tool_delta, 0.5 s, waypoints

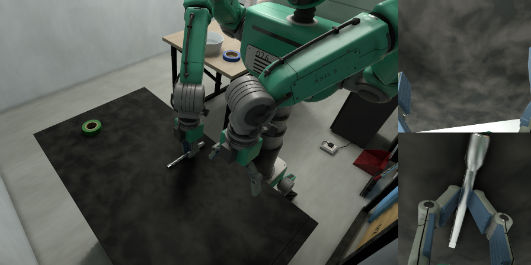R -9 597 513, 0 100 0, 67 0 -74, 12. L 101 480 346, 0 100 0, 67 0 -74, 116. Base. Camera 1510, 3 70 71, 100 -4 0

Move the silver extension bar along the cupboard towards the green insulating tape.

R499493485500500500497 L500500500500500500500 B500500500
